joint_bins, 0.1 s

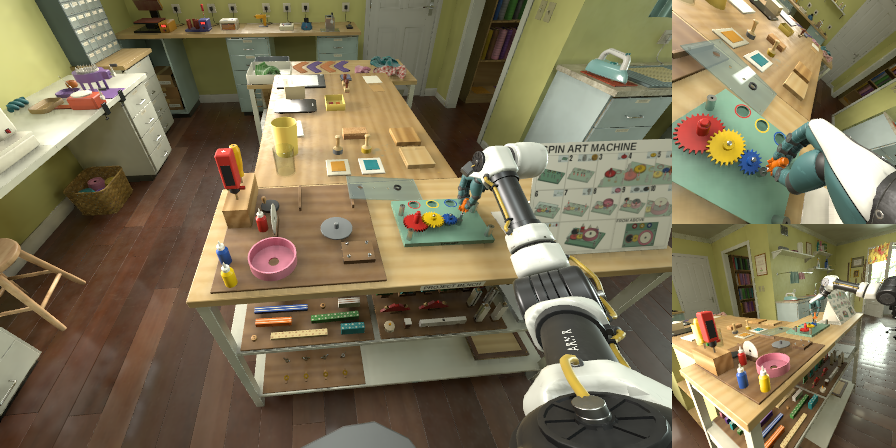R joints 35 49 65 41 -69 -2, 522 -626 100, 0 0 -100, 95 -30 0, 6, tips 15 34 124, 24 55 126, 6 55 125, -10 43 56, -22 42 51. Torso joints 390. Base. Head -23 42. Camera 75 -39 617, 67 -28 -69, -39 -92 0

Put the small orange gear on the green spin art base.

124 129 130 132 132 130 0 128 128 128 128 128 128 128 128 128 128 128 128 128 128 128 128 128 128 128 128 128
